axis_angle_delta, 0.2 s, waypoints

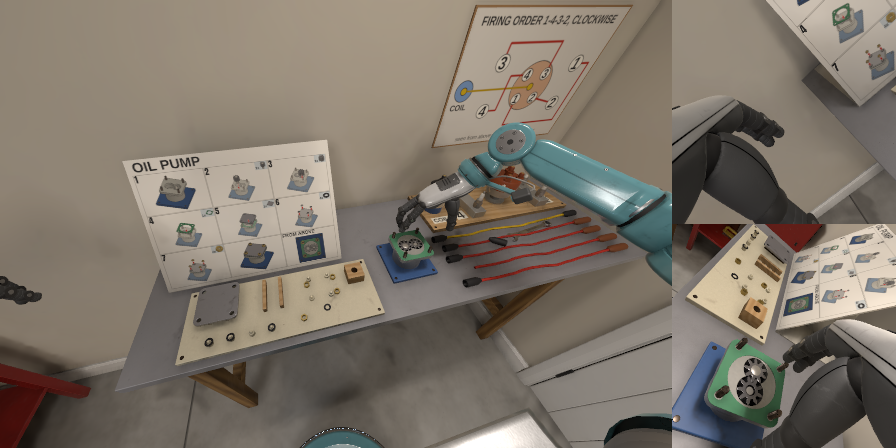R 484 -322 101, 0 0 -100, 27 96 0, 96, tips 15 -10 123, 21 104 125, 4 104 125. L 398 410 151, 0 0 -100, -100 0 0, 96, tips 15 12 123, 21 -106 124, 4 -106 125. Base. Head -14 44. Camera 169 -20 481, 69 -18 -70, -25 -97 0

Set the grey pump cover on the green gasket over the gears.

right position: -0.2 3.6 0.0; rotation: 0.00 0.00 1.00 1.0; thumb: 0.0 0.0 0.0; index: 0.0 -0.1 0.0; middle: 0.0 0.0 0.1
left position: 0.0 0.0 0.0
